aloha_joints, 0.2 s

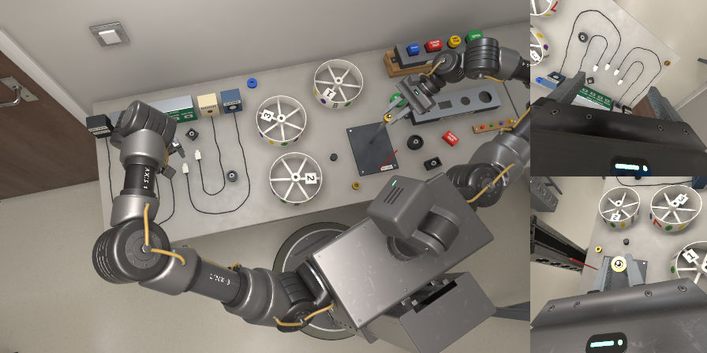R joints 108 82 -99 134 -54 33 -114, 355 -285 221, -1 71 -71, 100 1 0, 25. L joints 143 34 -136 92 -78 41 135, 520 366 345, 0 0 -100, 0 100 0, 110. Torso joints 755. Base. Camera 120 289 1269, 24 -14 -96, -51 -86 0
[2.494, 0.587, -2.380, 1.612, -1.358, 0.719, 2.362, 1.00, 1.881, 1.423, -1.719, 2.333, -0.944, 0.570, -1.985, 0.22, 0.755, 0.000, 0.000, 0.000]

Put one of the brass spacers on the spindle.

[2.493, 0.586, -2.380, 1.611, -1.358, 0.719, 2.361, 1.00, 1.789, 1.421, -1.765, 2.321, -0.893, 0.491, -2.063, 0.01, 0.755, 0.000, 0.000, 0.000]
